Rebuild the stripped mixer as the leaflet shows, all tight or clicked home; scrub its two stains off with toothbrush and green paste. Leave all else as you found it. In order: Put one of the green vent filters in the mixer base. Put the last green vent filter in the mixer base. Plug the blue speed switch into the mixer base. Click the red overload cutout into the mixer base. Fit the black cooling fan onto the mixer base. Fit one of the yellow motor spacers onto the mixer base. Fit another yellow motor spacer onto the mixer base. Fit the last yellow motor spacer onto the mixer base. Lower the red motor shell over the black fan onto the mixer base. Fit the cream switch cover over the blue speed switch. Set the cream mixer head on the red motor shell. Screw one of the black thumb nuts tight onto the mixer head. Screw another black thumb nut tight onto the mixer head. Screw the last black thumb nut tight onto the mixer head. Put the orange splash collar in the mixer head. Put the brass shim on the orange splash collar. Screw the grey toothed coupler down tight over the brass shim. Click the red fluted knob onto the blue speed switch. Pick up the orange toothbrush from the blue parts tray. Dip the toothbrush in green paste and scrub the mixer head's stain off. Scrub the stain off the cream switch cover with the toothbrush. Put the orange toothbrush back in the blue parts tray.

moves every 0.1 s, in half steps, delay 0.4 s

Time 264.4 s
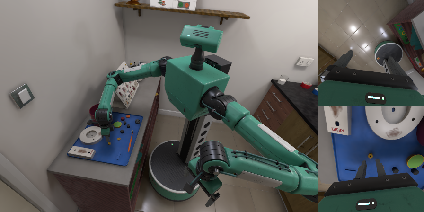C539 R427711413500600500480500598029e426645506 L545649313500600500447500585110e635617309

hold
hold
R501516504
R501532504
R499530503
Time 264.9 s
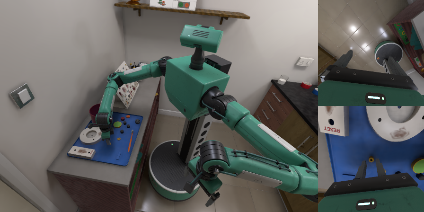C539 R427716412500600500480500598029e427648505 L545649313500600500447500585110e635617309

R499518503498498501500
R501508502
hold
R499498503
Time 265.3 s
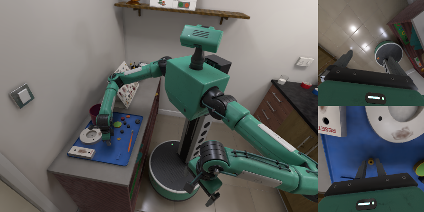C539 R427720413500600500480500598029e428649505 L545649313500600500447500585110e635617309

hold
R499498503500502500471
hold
R501498502500500500500
hold
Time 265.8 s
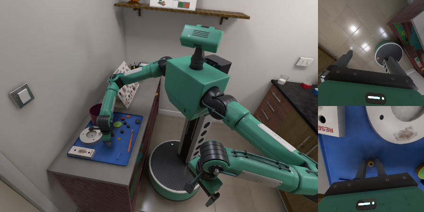C539 R427722413500600500479500598029e428650505 L545649313500600500447500585110e635617309

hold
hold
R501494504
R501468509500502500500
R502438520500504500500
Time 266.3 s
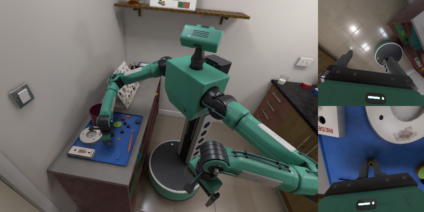C539 R427722412500600500480500598016e428650505 L545649313500600500447500585110e635617309

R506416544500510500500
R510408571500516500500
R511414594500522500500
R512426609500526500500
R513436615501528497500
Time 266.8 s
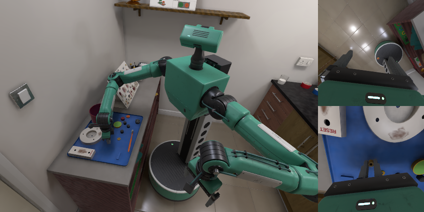C539 R427715414499600500481500598016e427647507 L545649313501600500447500585110e635617309

R514444619501528497500
R513450622502530499500
R514456626502532499500
R515460628502532499500
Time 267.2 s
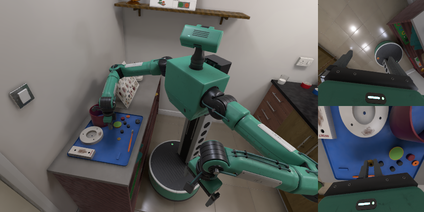C539 R429697433499600499497501600016e427639527 L545649313500600500447500585110e635617309

R515464628502530499500
R515466628502530499500
R515468628500532500500
R517472627500532500500
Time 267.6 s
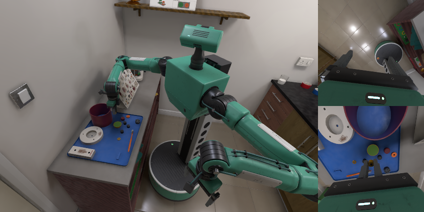C539 R431687455499600499516501599016e435630552 L545649313500600500447500585110e635617309

R517474627502532499500
R515476628502530499500e625446579
R515476628500530500500
R515478628500532500500
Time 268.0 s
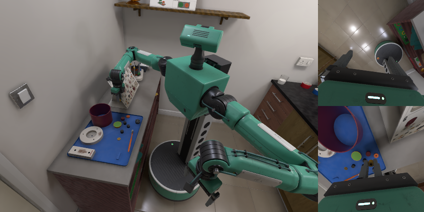C539 R434679486499600499541501591016e454619578 L545649313500600500447500585110e635616309

R515480628502532499500
R514482626502532499500
R515482628501532502500e618470513
R515484628501530502500e612478508
